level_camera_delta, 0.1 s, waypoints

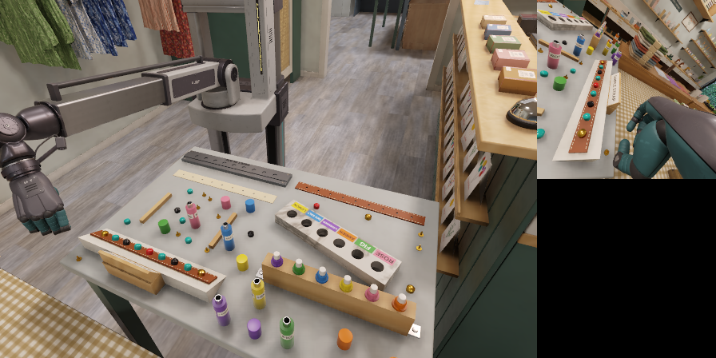R -473 484 464, 0 100 0, 64 0 -77, 2, tips 18 32 104, 18 63 104, 7 36 87, -9 31 78, -18 32 70. Base. Camera 581, -3 62 78, 100 5 0

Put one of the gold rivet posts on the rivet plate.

R492551491501499499501t500500500i500500500m499500500r500500499l501500500 B500500500
